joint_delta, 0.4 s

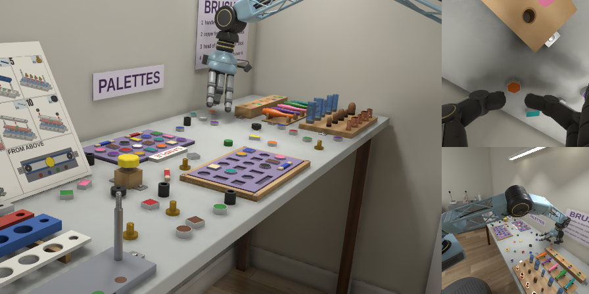R joints 46 65 30 59 -21 58 -132, 833 -445 32, 13 11 -99, -34 94 6, 27, tips 0 -26 158, 30 118 163, 0 24 160, -30 125 157. Torso joints 450. Camera 489 1177 375, 18 -94 -29, -98 -21 6

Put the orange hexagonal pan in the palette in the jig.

R498519498495495488489499t500500500i500502498m500499500
